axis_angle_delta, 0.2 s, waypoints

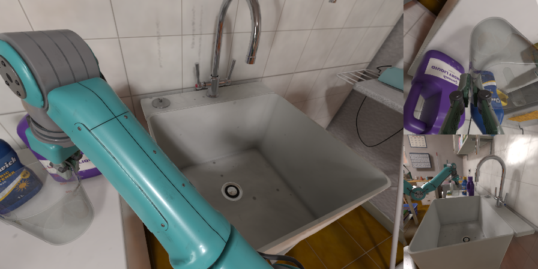R 1036 52 910, 35 14 -93, -27 96 4, 5. Camera 705 86 1222, 41 -62 -67, -80 -60 6

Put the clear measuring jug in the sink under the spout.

position: -0.2 -1.2 3.1; rotation: 0.27 -0.96 -0.02 0.7; gripper: 0.0
